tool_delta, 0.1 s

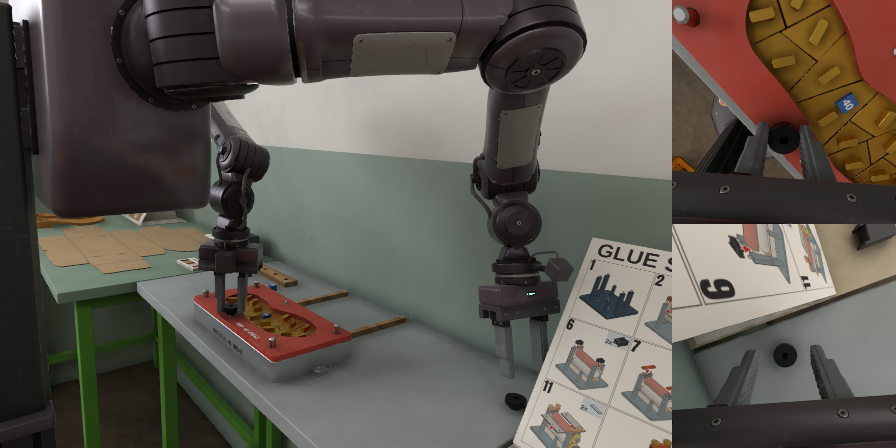R 285 327 654, 9 97 -22, -92 0 -38, 50. L -190 334 877, -1 100 -1, 100 1 -9, 28. Base. Camera 399, 1 19 98, 100 -3 0

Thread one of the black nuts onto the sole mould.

R500500500500500500500 L501501501500501557472 B500500500
